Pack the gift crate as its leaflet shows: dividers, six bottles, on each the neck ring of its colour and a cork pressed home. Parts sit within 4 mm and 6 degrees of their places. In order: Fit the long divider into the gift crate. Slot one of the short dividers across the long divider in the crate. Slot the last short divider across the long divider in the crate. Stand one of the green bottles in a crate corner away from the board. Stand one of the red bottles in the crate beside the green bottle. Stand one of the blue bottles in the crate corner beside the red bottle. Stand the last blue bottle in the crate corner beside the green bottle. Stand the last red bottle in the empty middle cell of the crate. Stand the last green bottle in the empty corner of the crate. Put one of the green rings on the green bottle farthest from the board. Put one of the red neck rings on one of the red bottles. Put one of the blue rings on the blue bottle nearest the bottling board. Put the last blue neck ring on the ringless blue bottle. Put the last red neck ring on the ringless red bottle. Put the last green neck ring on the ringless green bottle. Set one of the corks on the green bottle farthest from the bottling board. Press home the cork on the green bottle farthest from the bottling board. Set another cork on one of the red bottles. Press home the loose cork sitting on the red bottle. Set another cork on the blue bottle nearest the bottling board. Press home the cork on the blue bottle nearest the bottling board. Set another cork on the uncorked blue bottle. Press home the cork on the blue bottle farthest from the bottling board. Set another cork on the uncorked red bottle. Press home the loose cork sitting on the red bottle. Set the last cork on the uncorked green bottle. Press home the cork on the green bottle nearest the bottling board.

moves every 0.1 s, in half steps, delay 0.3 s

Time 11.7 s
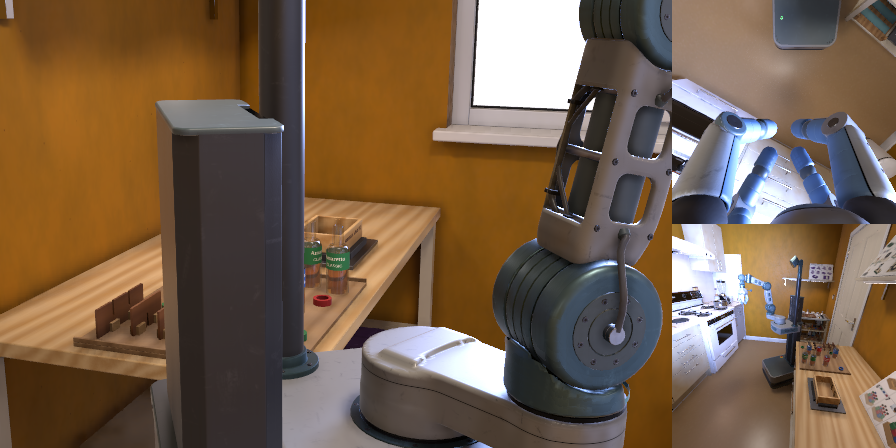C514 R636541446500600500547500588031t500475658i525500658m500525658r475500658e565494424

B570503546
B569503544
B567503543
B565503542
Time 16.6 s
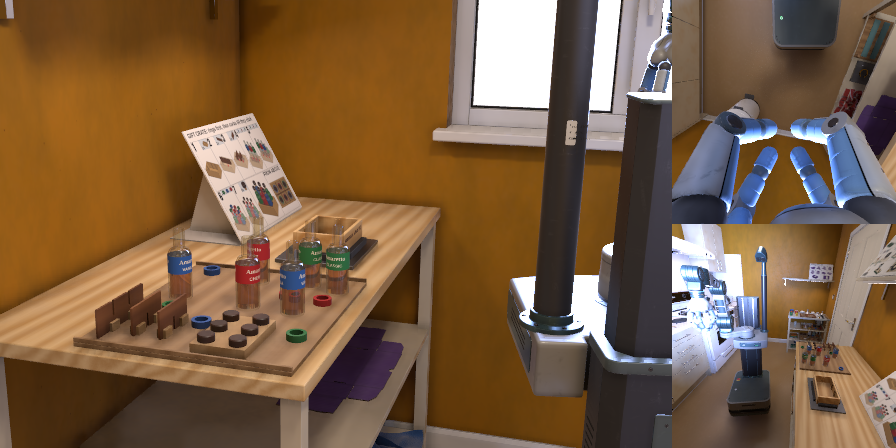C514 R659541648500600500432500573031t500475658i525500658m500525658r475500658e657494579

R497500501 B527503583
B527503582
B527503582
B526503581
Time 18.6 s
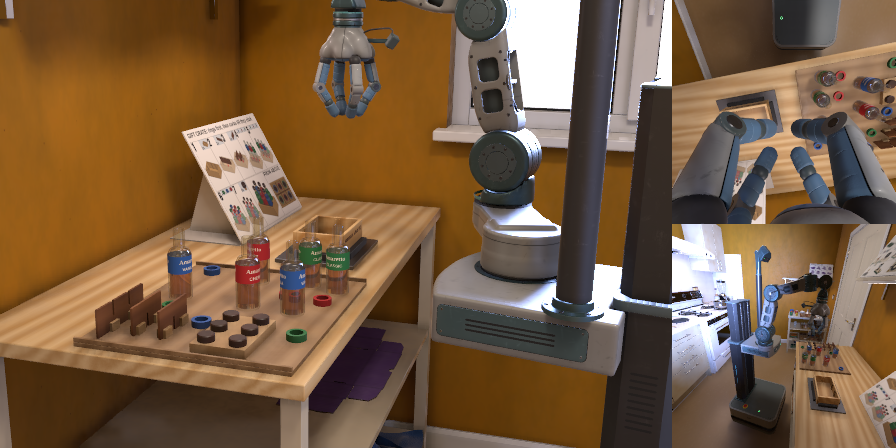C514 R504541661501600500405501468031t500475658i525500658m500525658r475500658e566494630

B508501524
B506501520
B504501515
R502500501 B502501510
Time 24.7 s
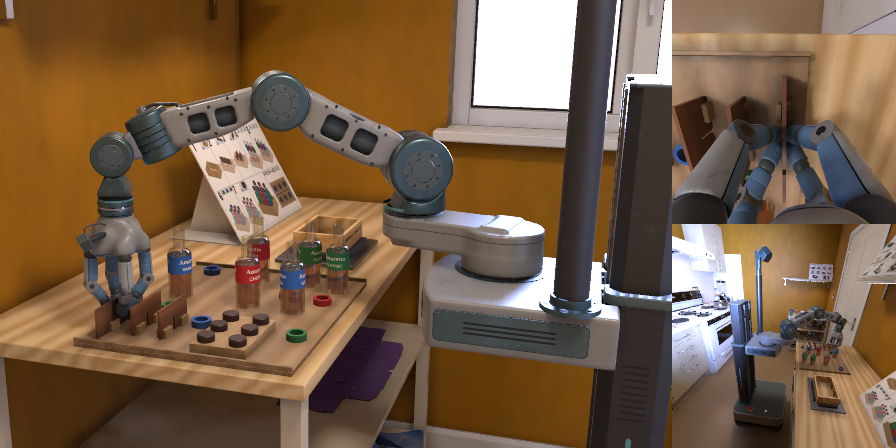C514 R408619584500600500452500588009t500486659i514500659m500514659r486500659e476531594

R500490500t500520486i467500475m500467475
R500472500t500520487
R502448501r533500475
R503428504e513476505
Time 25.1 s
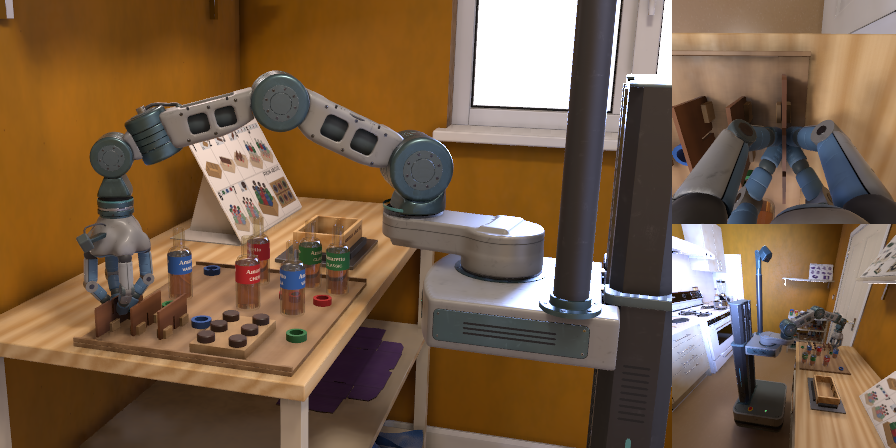C514 R408619584500600500452500588004t500488656i511500657m500511657r488500657e476531594

R505410507e518474509
R511396514
R520392523
R526394533
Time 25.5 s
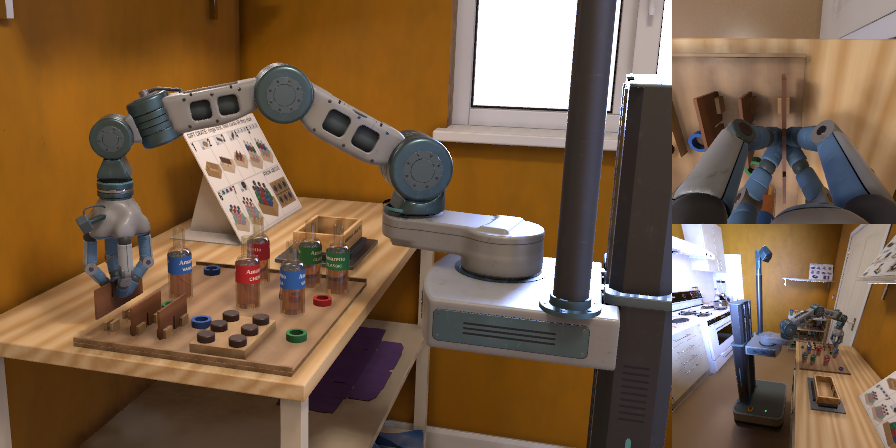C514 R408609585500600500452500588004t500488656i511500657m500511657r488500657e478527595

R535412547
R545442561
R555470573
R564490586
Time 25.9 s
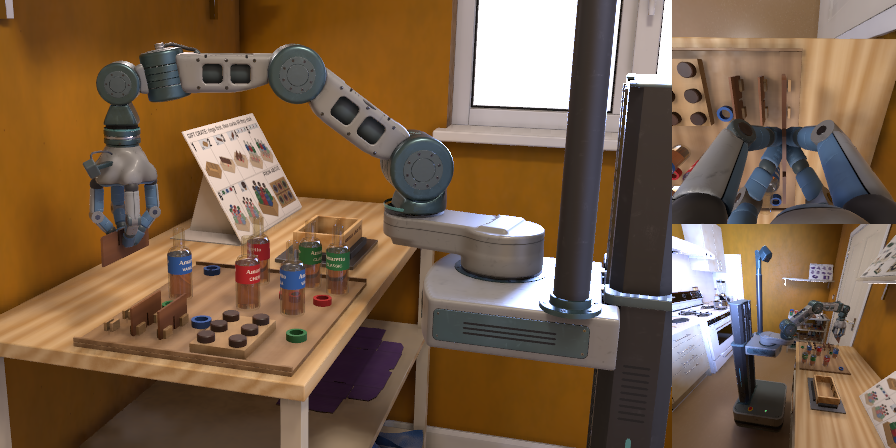C514 R412587589499600500452500588004t500488656i511500657m500511657r488500657e484519598

R568500591
R570504592
R570504592
R569502593e563482552
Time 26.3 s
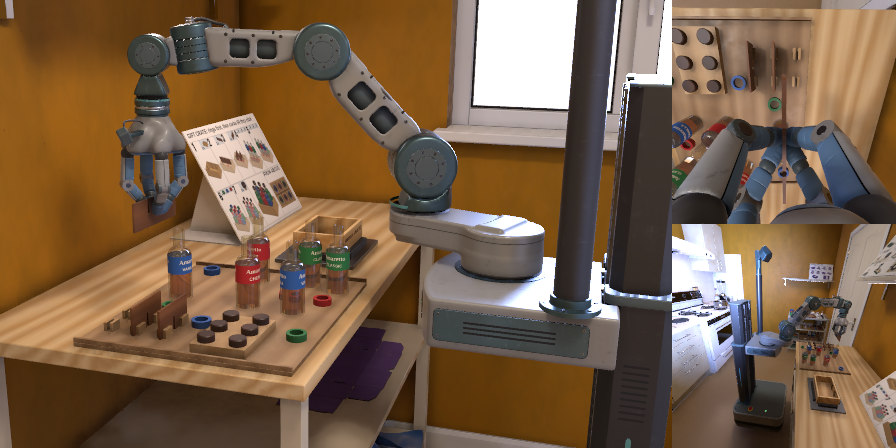C514 R423579604499600500452500588004t500488656i511500657m500511657r488500657e495510607

R569502593
R569504593
R570504592
R570502592
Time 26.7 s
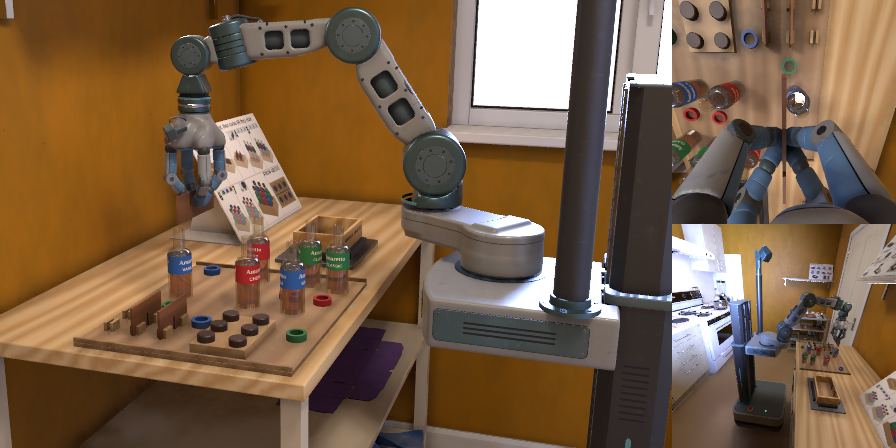C514 R438580624499600500452500588004t500488656i511500657m500511657r488500657e509504619

R572502593
R570504592
R568506591
R570508592
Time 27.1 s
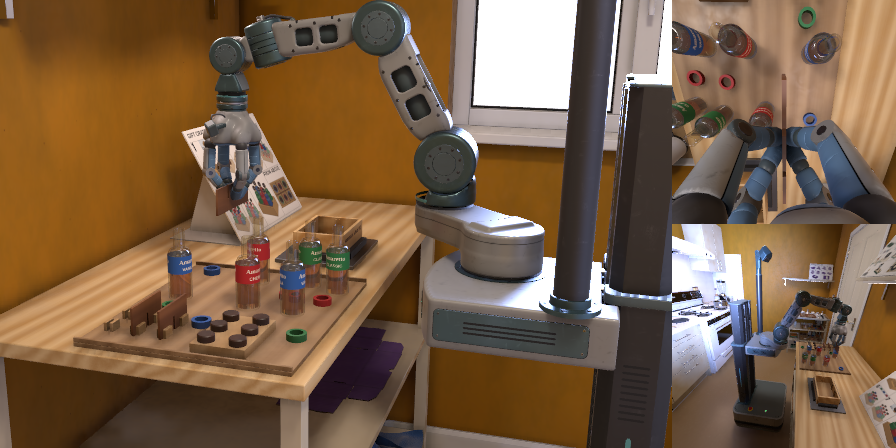C514 R452580643499600500452500588004t500488656i511500657m500511657r488500657e522501627

R570510592
R569514593e537506537
R567518593e534508540
R568522591e530508538
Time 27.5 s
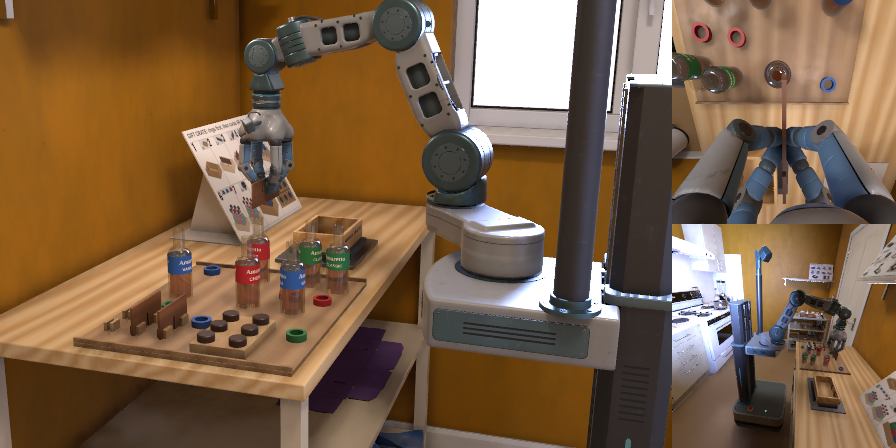C514 R467582663500600499452500588004t500488656i511500657m500511657r488500657e532500634

R567526588e526510538
R567532588e522514540
R563540584e519516541
R555550573e513518540
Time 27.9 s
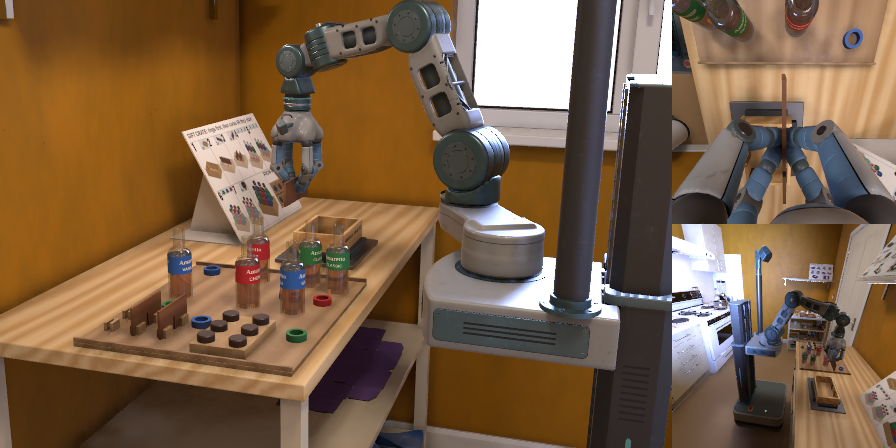C514 R482585682500600499452501588004t500488656i511500657m500511657r488500657e539501642

R539552551e505518534
R519548525e500516522
R505532507
R500514500
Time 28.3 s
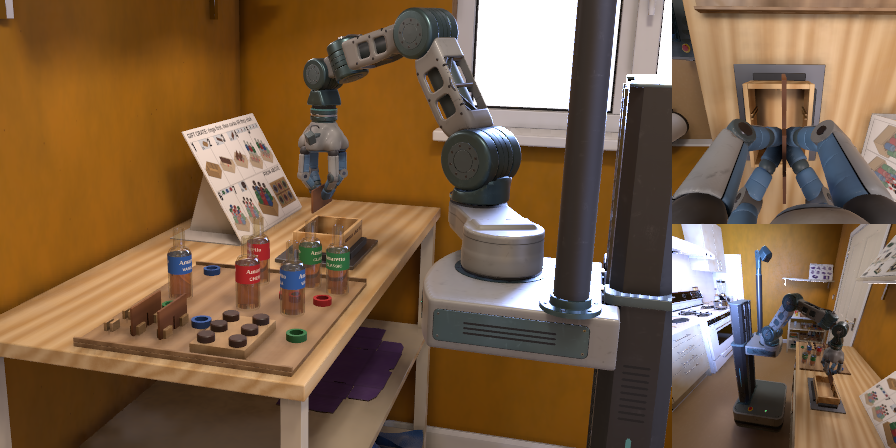C514 R495594699500600499452501588004t500488656i511500657m500511657r488500657e543504651

Rt500519488i467501475r534501474
hold
hold
R498502499505502498500
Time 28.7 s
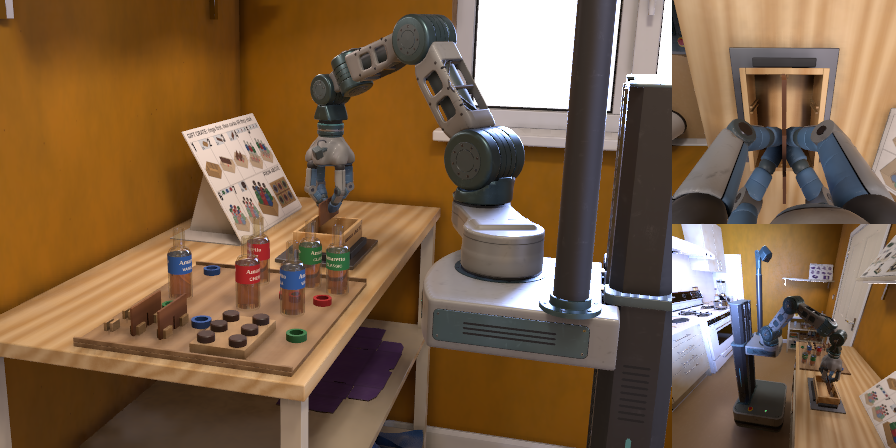C514 R498601703500600499452501588004t500488656i511500657m500511657r488500657e543507655

R497508501511502496500
R498510499511502496500
R500510500
R500510500503500499500
R499510497
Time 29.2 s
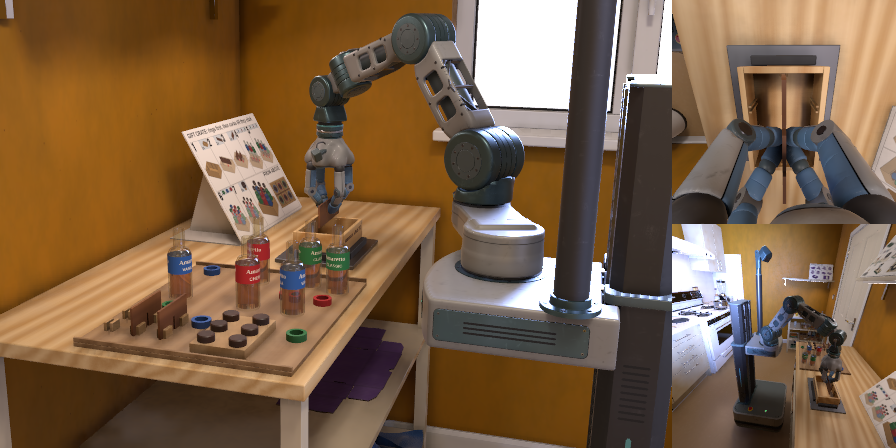C514 R498602703501600503453498588004t500488656i511500657m500511657r488500657e542506653

R498508495
R499508497
R500510500497500501500
R501510503495500502500
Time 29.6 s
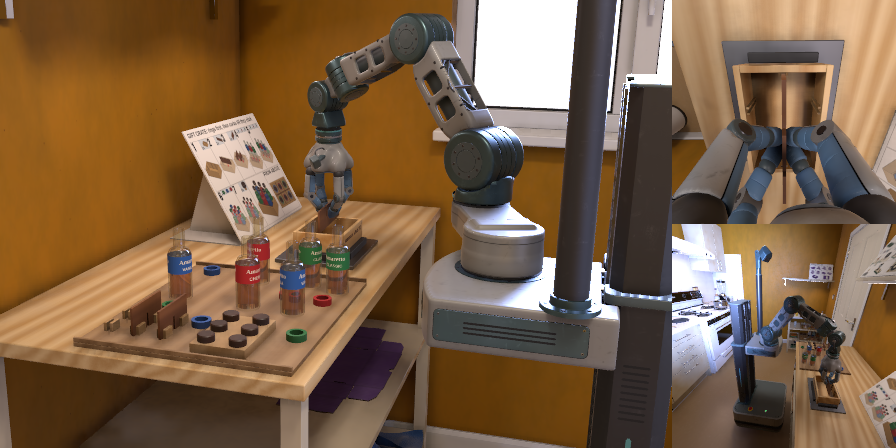C514 R498604703502600506453496588004t500488656i511500657m500511657r488500657e541506653

R503508504492500503500
R503504504
R501502503497500501500
hold
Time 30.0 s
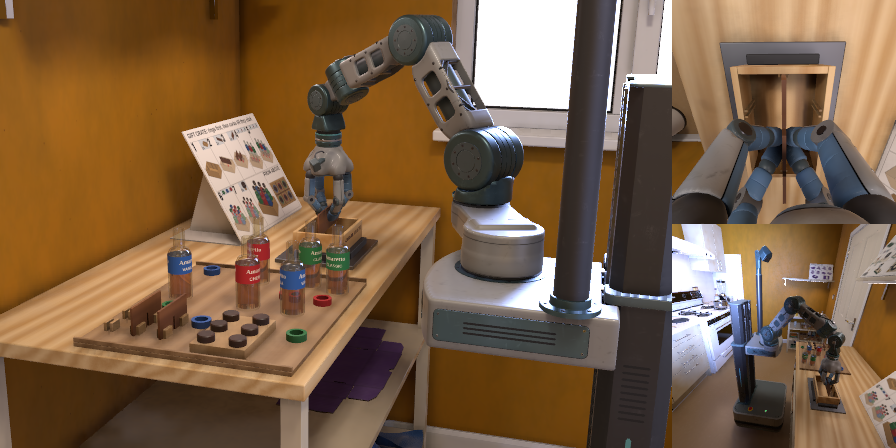C514 R498606703501600504453497588004t500488656i511500657m500511657r488500657e541507654

hold
hold
R500504500
R500508500t500519489i467501475m500466474r534501474
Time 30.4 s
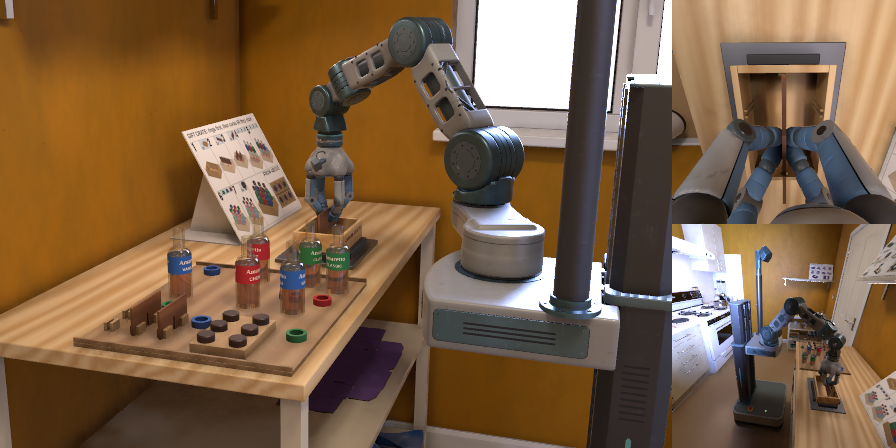C514 R498607703501600501453499588004t500488656i511500657m500511657r488500657e541508655

R500512500i467501475r534501474
R500512500i467501475r534501474
R500512500t500519488i467501475r534501474
R500512500i467501475r534501474
R500512500i467501475r534501474
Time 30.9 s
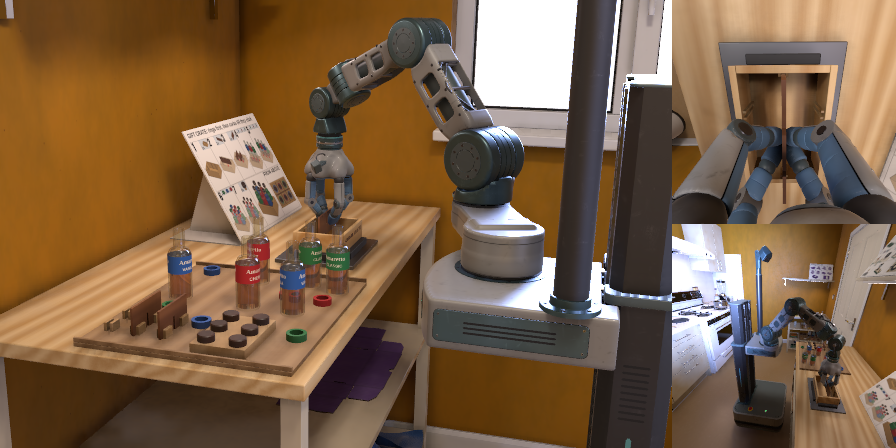C514 R498608703501600501453499588004t500488656i511500657m500511657r488500657e540509656

R500512500i467501475r534501474
R501512498i467501475r534501474
R501510498i467501475r534501474
R500510500i467501475r534501474
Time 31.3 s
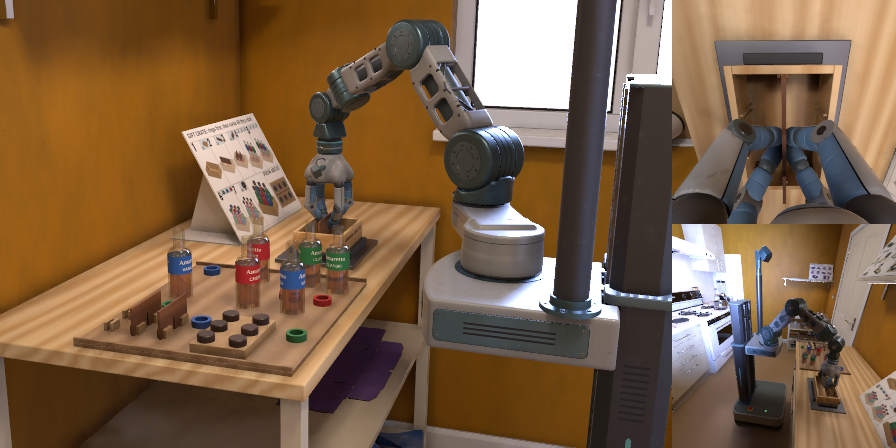C514 R498611703501600501453499588004t500488656i511500657m500511657r488500657e540509656

R500510500i467501475r534501474
R500512500i467501475r534501474
R498512499i467501475r534501474
R498512499i467501475r534501474
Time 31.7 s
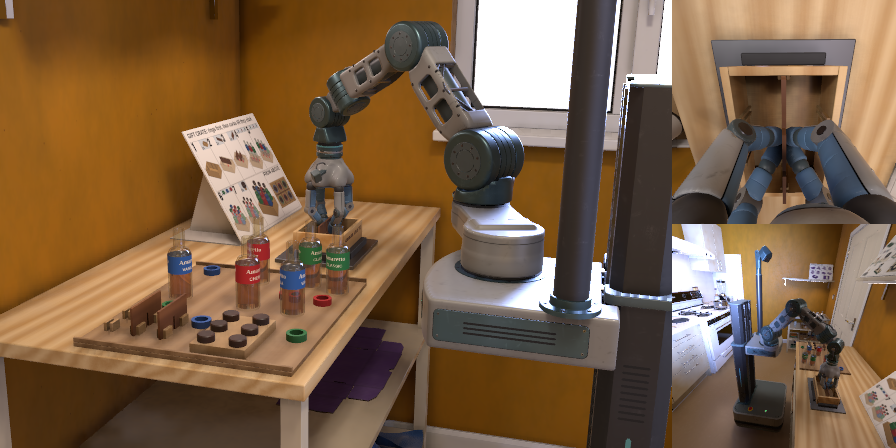C514 R498613703501600501453499588004t500488656i511500657m500511657r488500657e539510657

R500512500i467501475r534501474
R500510500i467501475r534501474
R500508500i467501475r534501474
Ri467501475r534501474
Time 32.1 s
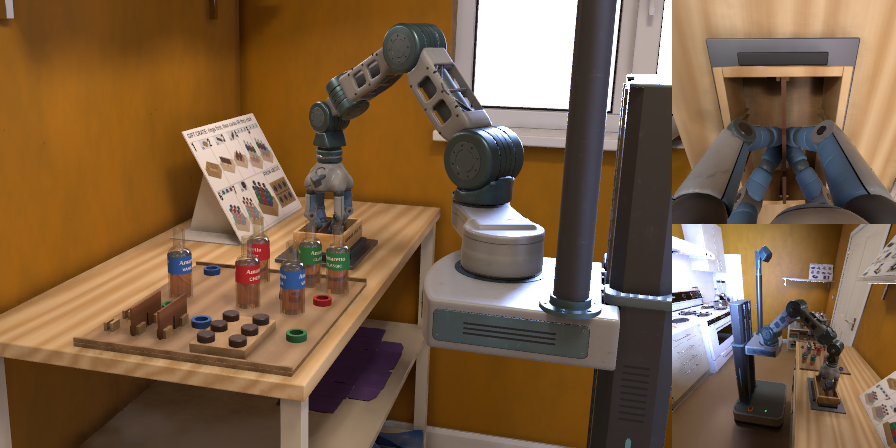C514 R498616703501600501453499588004t500488656i511500657m500511657r488500657e538511658

Ri467501475r534501474
Ri467502475r534501474
Ri467502475r534502474
R500500500i467502475r534502474
Ri467502475r534502474
Ri467502475r534502474
Rt500518489i467502475r534502474
Rt500511494i479501487m500478486r522501486
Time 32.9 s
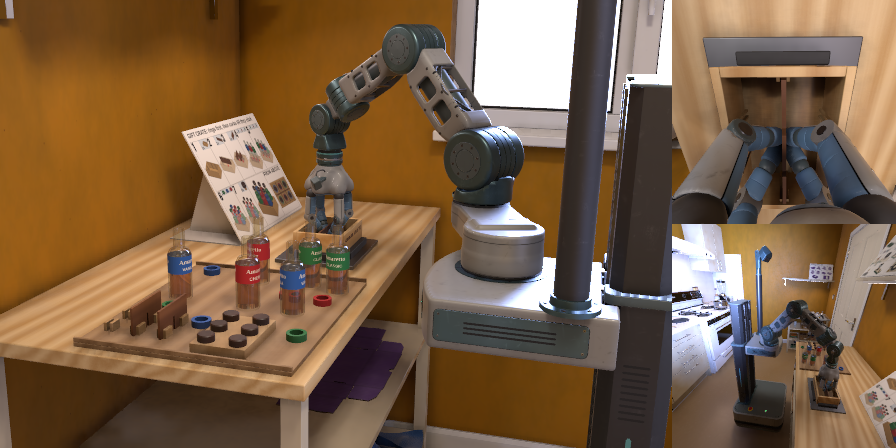C514 R498617703501600501453499588004t500488656i511500656m500511657r488500657e538511658

Rt500502499i496500498m500496498r504500498
Rt500498500i502500500m500502500r498500500
Rt500497500i504500500m500504500r497500500
Rt500492500i508500500m500509500r492500500
Rt500488501i512500500m500512500r488500500
hold
Rt500496500i505500500m500504500r495500500
R500494500t500501500r499500500
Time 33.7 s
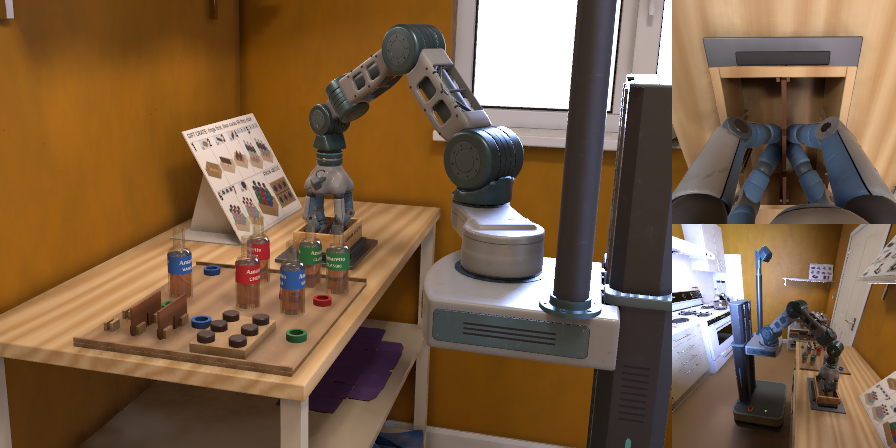C514 R498617703501600501453499588018t500481656i518500657m500518657r482500657e538511658

R500476500t500501500
R499456497
R494440490
R483434476
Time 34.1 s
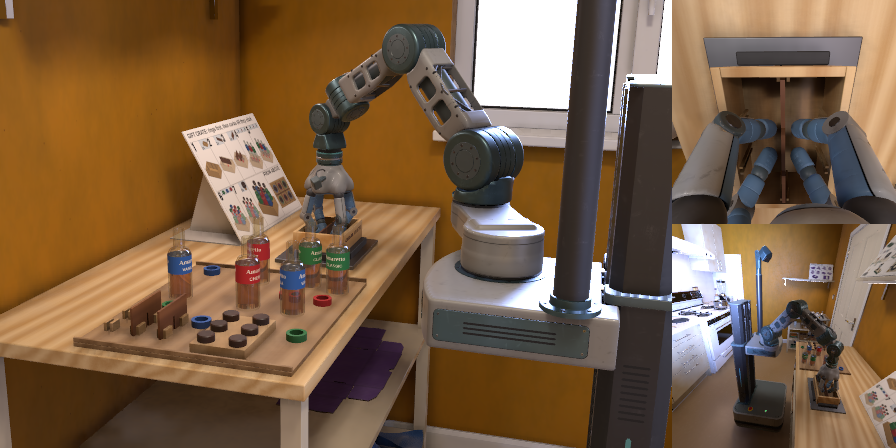C514 R498616703501600501453499588030t500475657i525500657m500525657r475500657e538511658

R468436452
R457444431498500499500
R448452417
R447460415
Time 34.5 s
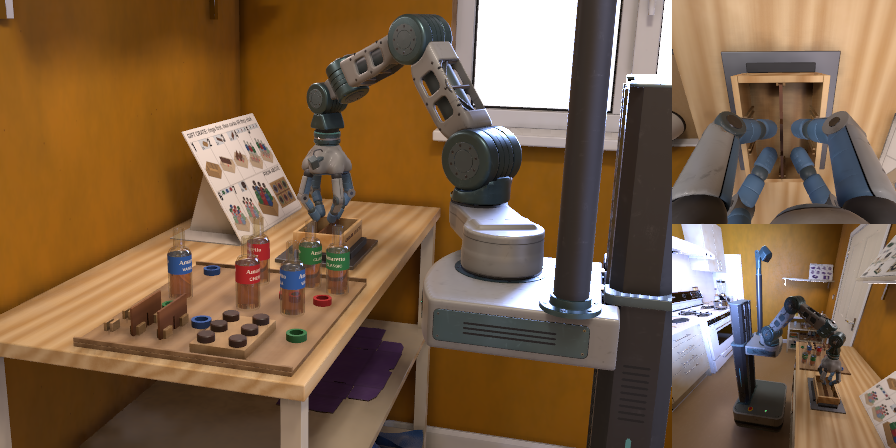C514 R495604700500600502453499588030t500475657i525500657m500525657r475500657e540507653

R445464414
R445464414
R444466411
R444472411e484496469
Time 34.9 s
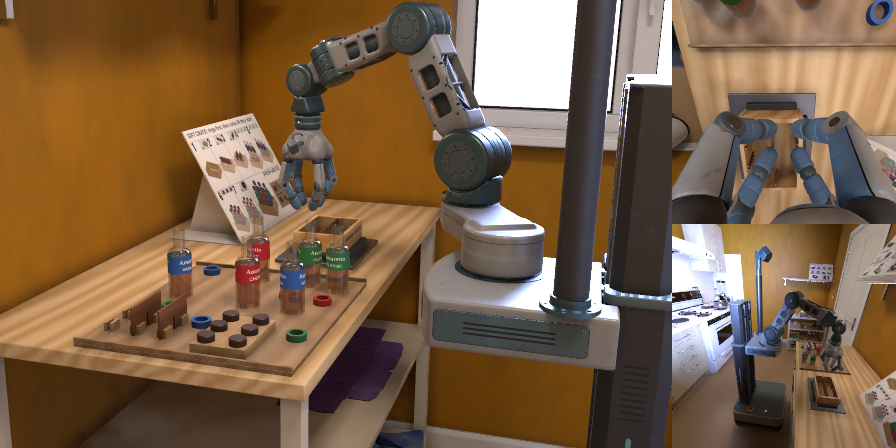C514 R485594683501600501453499588030t500475657i525500657m500525657r475500657e539501643

R442478410e480498472
R444484411497500501500e472498470
R441492409e467500468
R441500409
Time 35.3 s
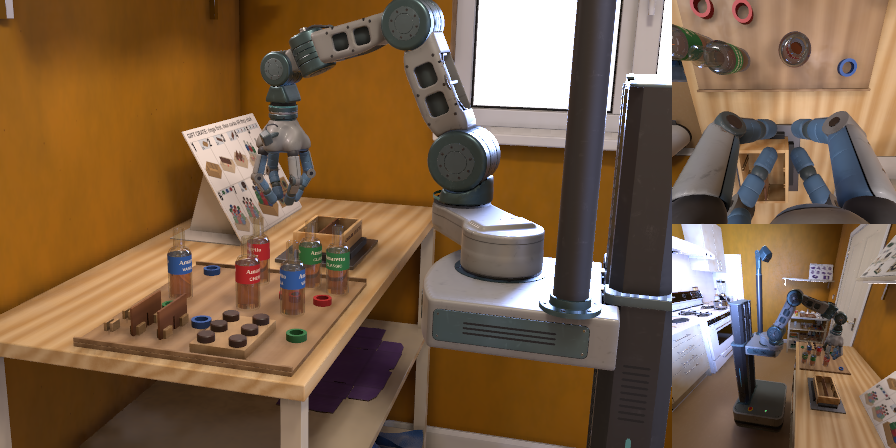C514 R473587664501600501453499588030t500475657i525500657m500525657r475500657e535499635

R442502408
R442500408
R442500408
R442500408
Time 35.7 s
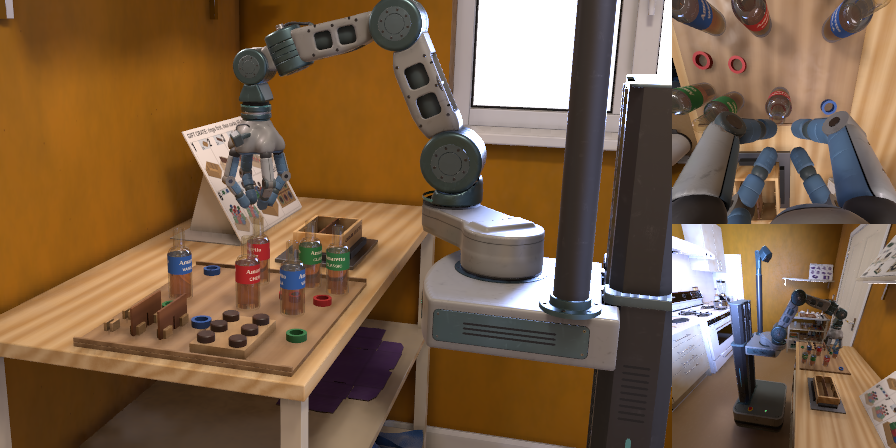C514 R460586645501600501453500588030t500475657i525500657m500525657r475500657e528499628

R441500409499498502500
R441502409
R443502408
R442504408
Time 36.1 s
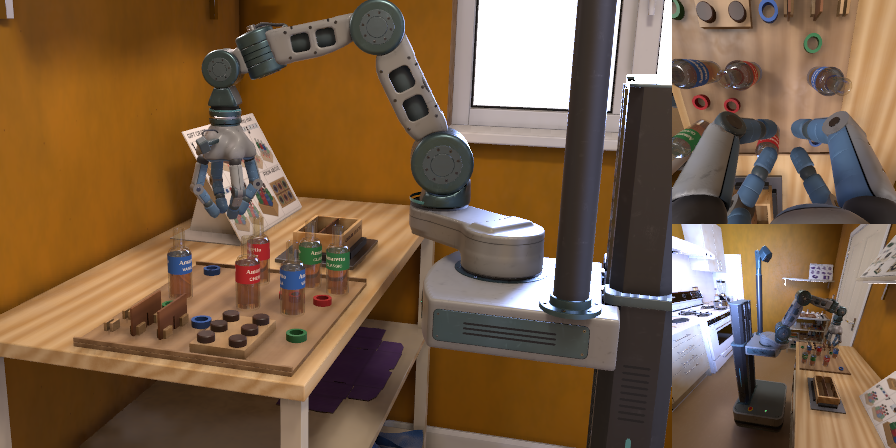C514 R448586625501600501453500588030t500475657i525500657m500525657r475500657e518501621

R442506408
R442512410e444530456
R442520410
R446530416
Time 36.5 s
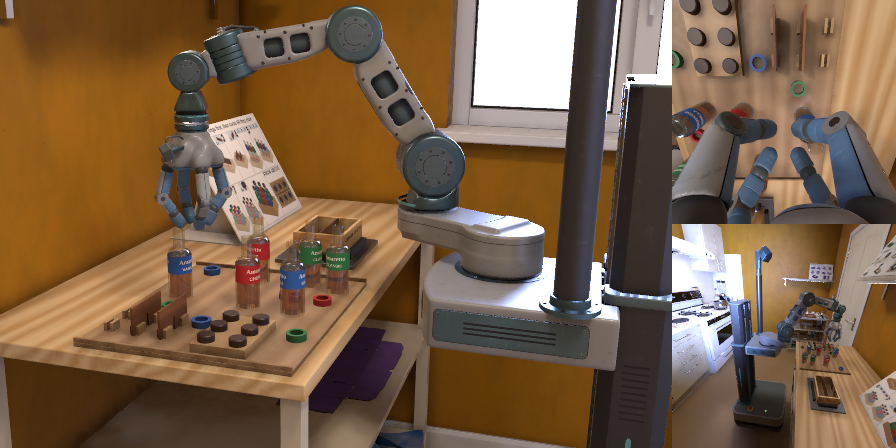C514 R435586606500600500453500588030t500475657i525500657m500525657r475500657e507504611

R453540425
R464546443
R480544469
R491534487
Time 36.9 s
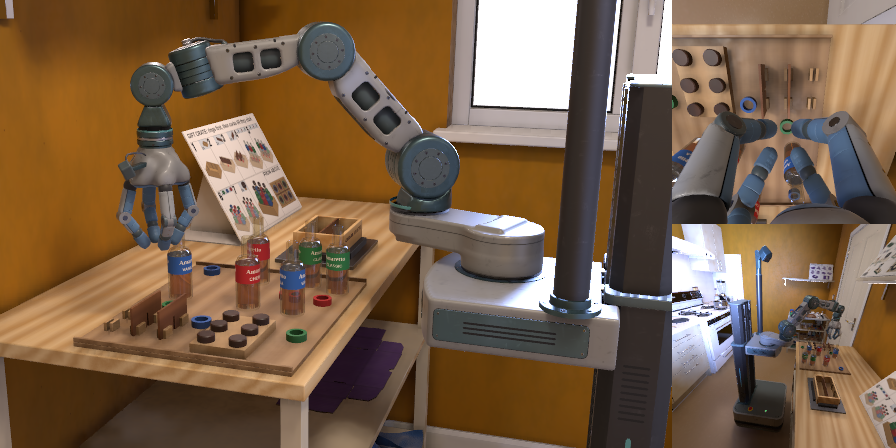C514 R424591587501600501453500588030t500475657i525500657m500525657r475500657e494511601

hold
hold
hold
hold
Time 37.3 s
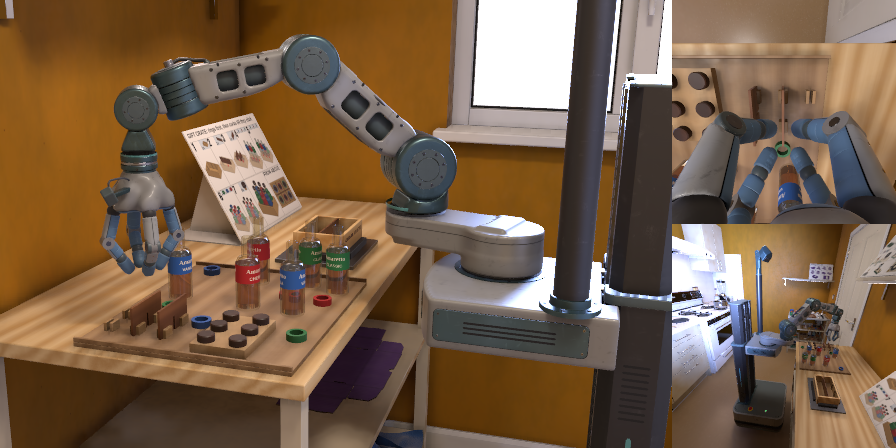C514 R420599581500600501453500588030t500475657i525500657m500525657r475500657e488516595

R502522501
R503546499
R501564498
R500566500
R500556500
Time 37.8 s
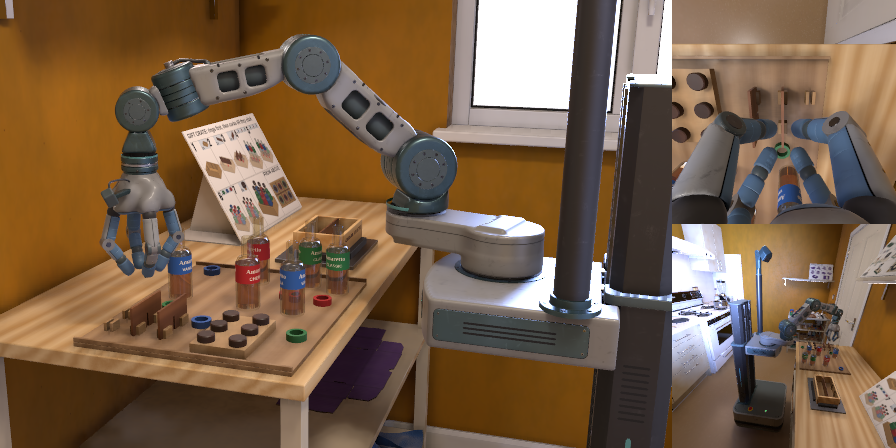C514 R420601581500600500453500588030t500475657i525500657m500525657r475500657e488516595

R500538500
R500520500
hold
hold
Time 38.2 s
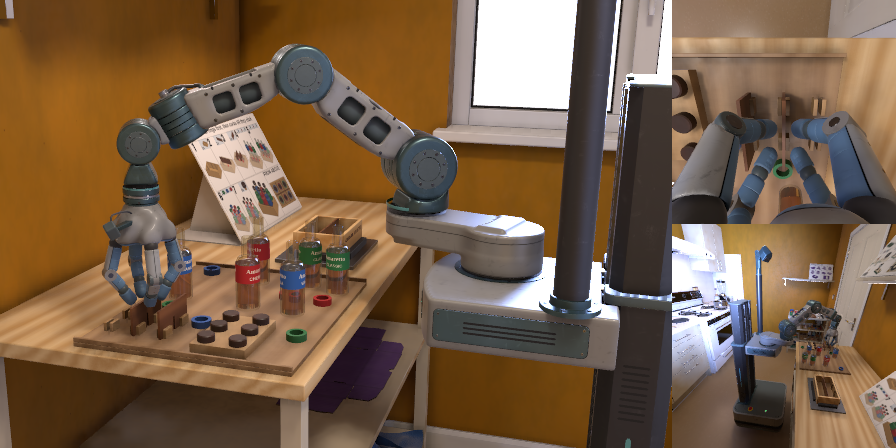C514 R420614581500600500453500588030t500475657i525500657m500525657r475500657e485520595

hold
Rt500504500i496500500m500496500r504500500
hold
Rt500504500i496500500m500496500r504500500
Rt500504500i496500500m500496500r505500500
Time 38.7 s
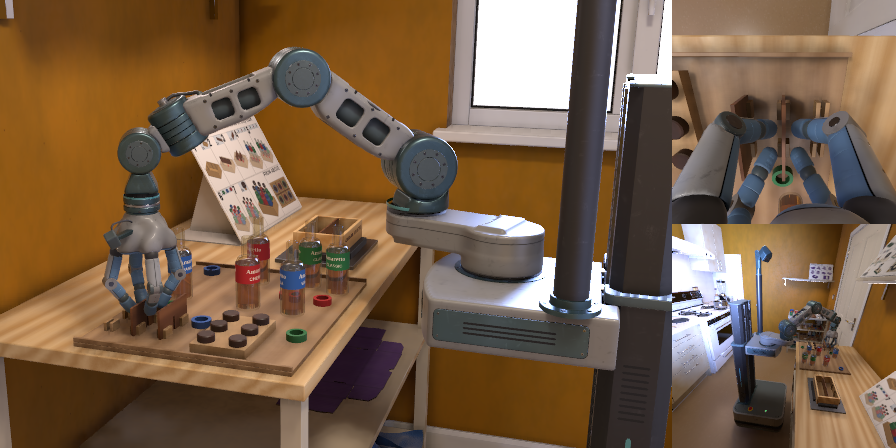C514 R420616581500600500453500588030t500476657i525500657m500524657r475500657e484521595

Rt500504500i496500500m500496500
Rt500504500i496500500m500496500r505500500
Rt500504500i496500500m500496500r505500500
Rt500504500i496500500m500496500r505500500
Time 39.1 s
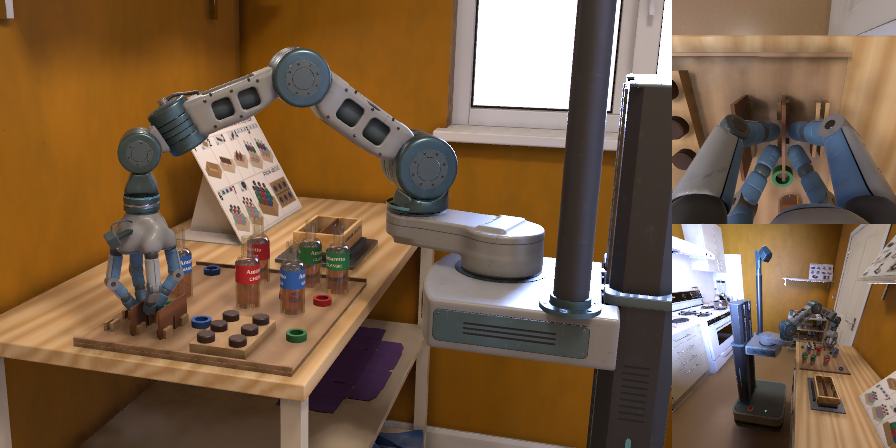C514 R420616581500600500453500588019t500481657i520500657m500519657r481500657e484521595

Rt500504500i496500500m500496500r505500500
Rt500501500i498500500m500501500r501500500
Rt500508496i488500493m500487493r513500493
Rt500516490i475500484m500474483r526500483
Rt500522485i467500475m500466475r534500474
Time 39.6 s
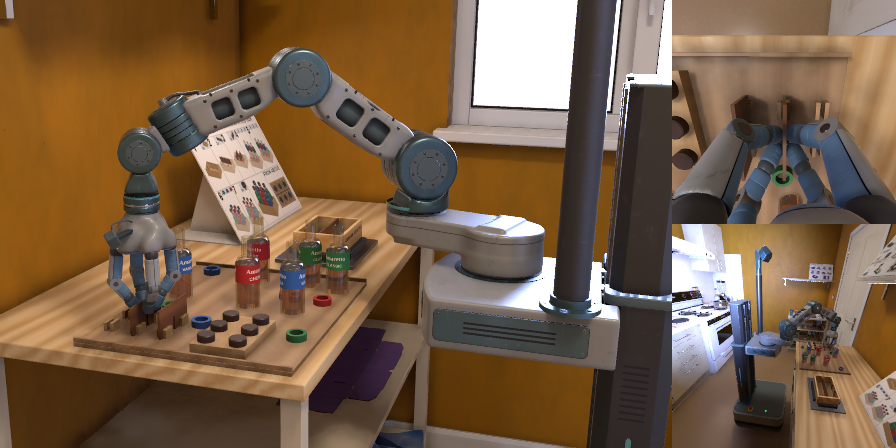C514 R420616581500600500453500588010t500486658i515500658m500515658r486500658e484521595

Ri469500477m500468477r532500476
R500490500
R500472500i470500478
R501448503498496499500
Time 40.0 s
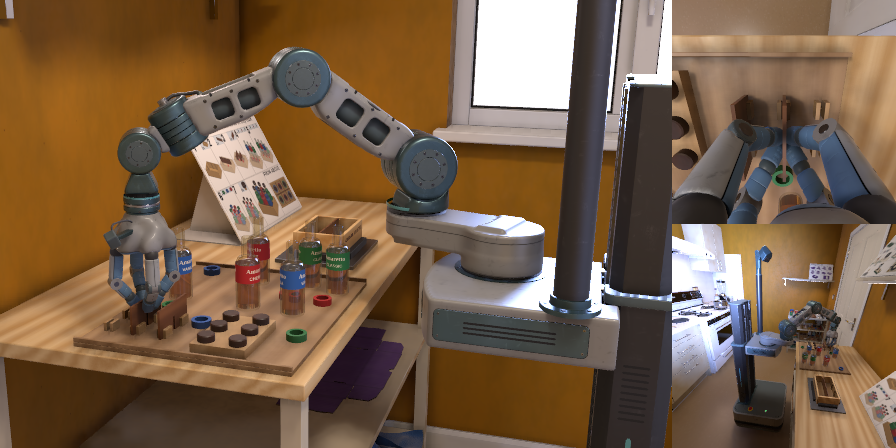C514 R420616581500600500453500588005t500489656i512500656m500512656r489500656e484521595

R504428505498488499500
R509414513500482500500e528474516
R515402523500476500500
R523400539500472500500
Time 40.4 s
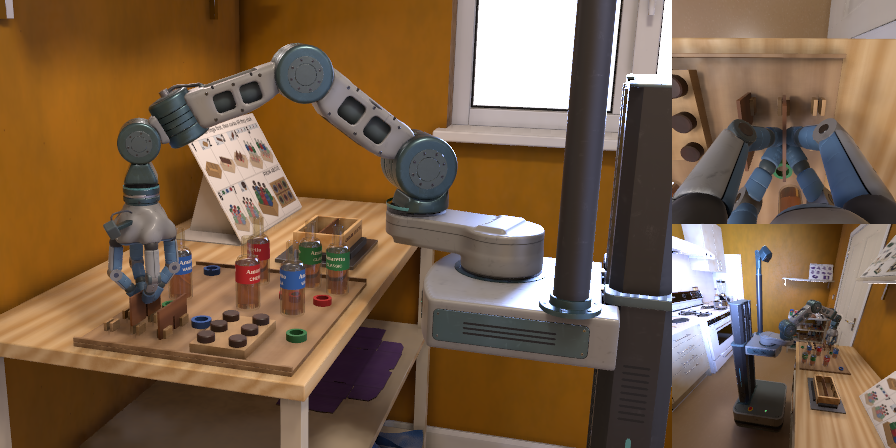C514 R420611581500600500452500588004t500489656i512500655m500512656r489500656e486519595

R530406551500472500500
R538420562501472498500
R545436575501472498500
R550458582501472498500
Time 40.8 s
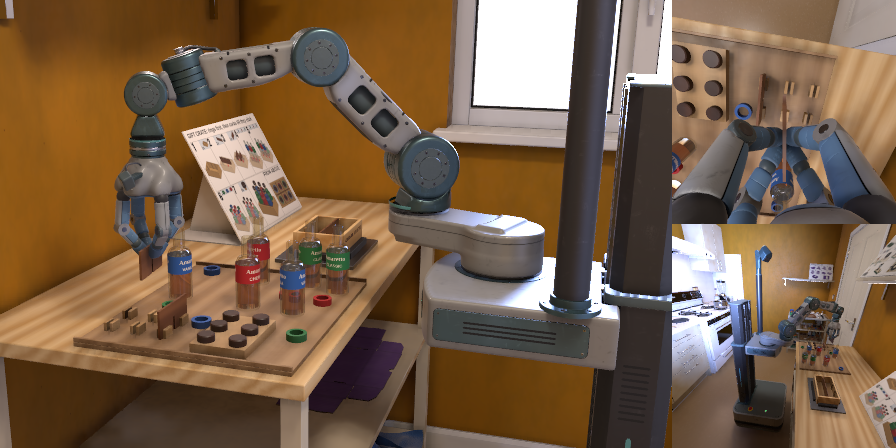C514 R422594584499600500440500580004t500489656i512500655m500512656r489500656e493512599

R555482591501472498500
R559498595501474498500
R560504598500474500500
R560504598500472500500
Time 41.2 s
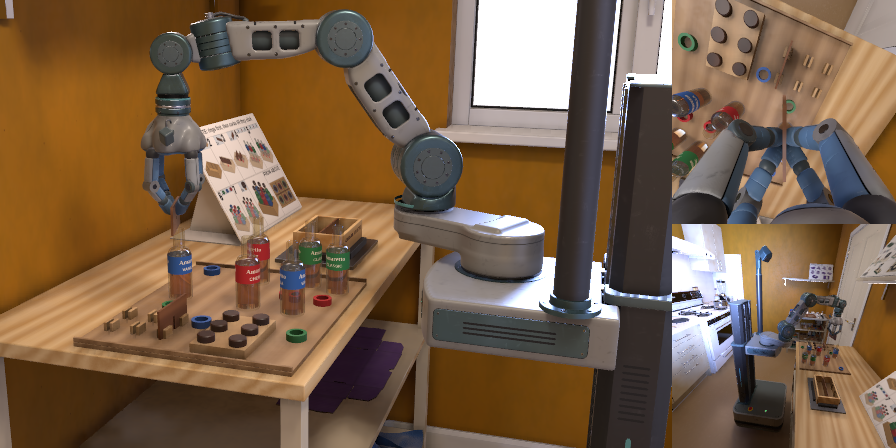C514 R432577601499600500423500564004t500489656i512500655m500512656r489500656e504505608

R558504597500472500500
R558504597501472498500e551496546
R558504597501472498500
R560504598501474498500
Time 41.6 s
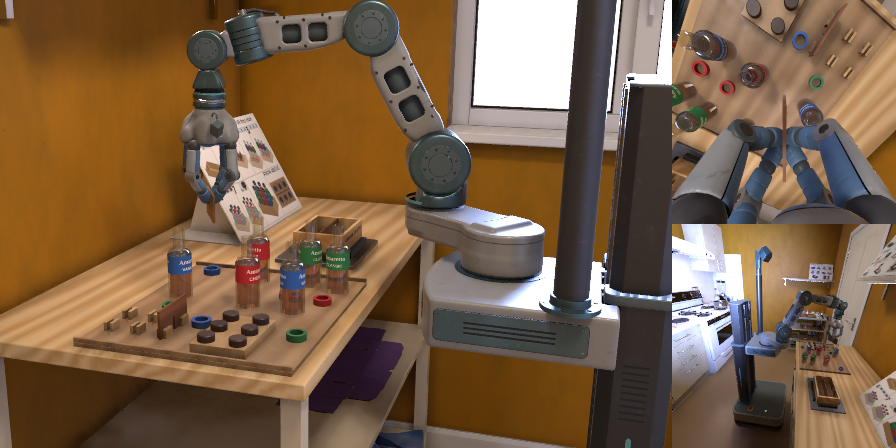C514 R445577621499600500412499547004t500489656i512500655m500512656r489500656e516501618

R558504597500474500500
R558506597500472500500
R560506598501472498500
R560510598501472498500
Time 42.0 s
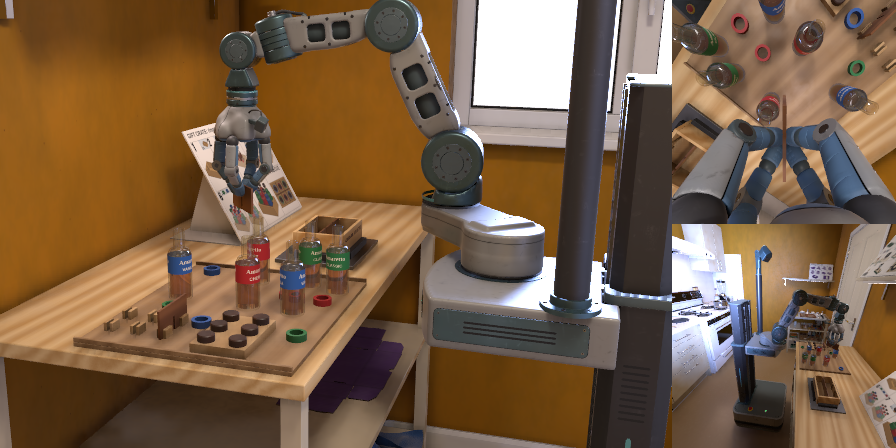C514 R457578642500600500404500528004t500489656i512500655m500512656r489500656e527500627

R559512595500472500500
R559514595502472501500
R558518597502472501500
R558520594501474498500
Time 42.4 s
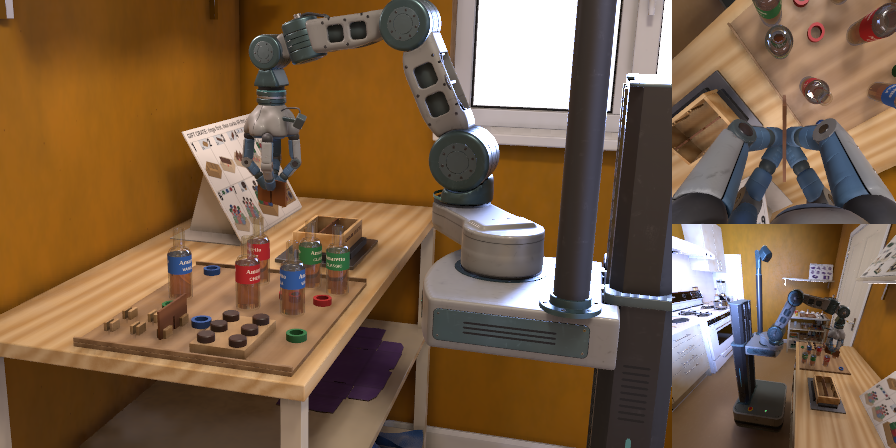C514 R470580662500600499400500508004t500489656i512500655m500512656r489500656e535499635

R558522594501474498500
R558524594502472501500e521522547
R558528594502472501500
R554534588502472501500
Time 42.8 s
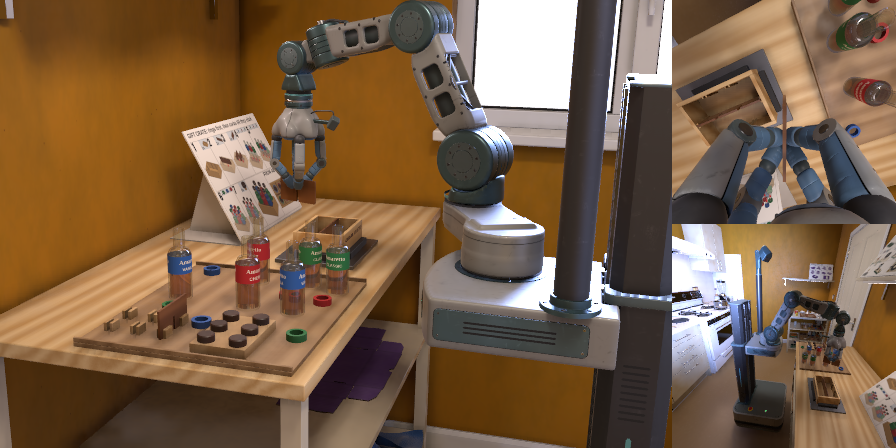C514 R482583683500600499401500488004t500489656i512500655m500512656r489500656e540501643

R546544577500472500500
R533548555500474500500t500519488r532500476
R518544527503478499500
R504530506503484499500
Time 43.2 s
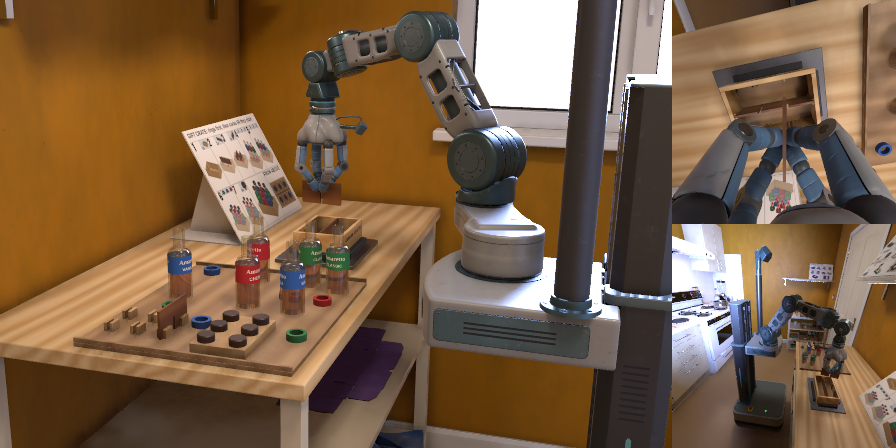C514 R494590702500600499405500468004t500489656i512500655m500512656r489500656e544506653

R499514497
R500504500
hold
hold
